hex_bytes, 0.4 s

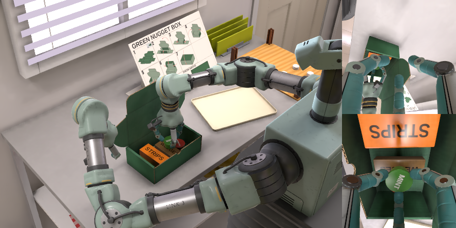R -1 1092 1205, 1 100 0, -26 0 97, 43, tips 0 -29 146, 26 15 146, -26 14 146. L -192 944 1004, 7 91 41, -97 16 -18, 38, tips 0 27 147, 24 -14 147, -23 -13 147. Base. Camera 1164, 0 63 78, 100 0 0

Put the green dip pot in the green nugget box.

8027FB85C800800800A8D80075B82D8B186C83474A87B83B4C2688919800800800F7080076D7D375D85F7BF8A585E7BE800800800
